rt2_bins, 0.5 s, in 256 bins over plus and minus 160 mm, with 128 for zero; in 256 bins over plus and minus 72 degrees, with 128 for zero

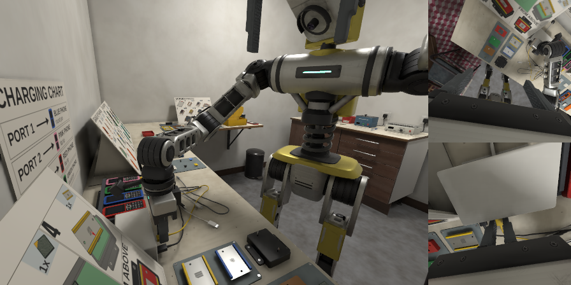R 536 -162 38, -1 0 -100, -36 -93 0, 15. L 449 57 447, 0 0 -100, 0 -100 0, 110. Base. Camera 736 181 380, -71 -65 -28, -68 73 2

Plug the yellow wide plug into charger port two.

0 137 125 128 128 128 128 255 128 128 128 128 128 128 0 128 128 128
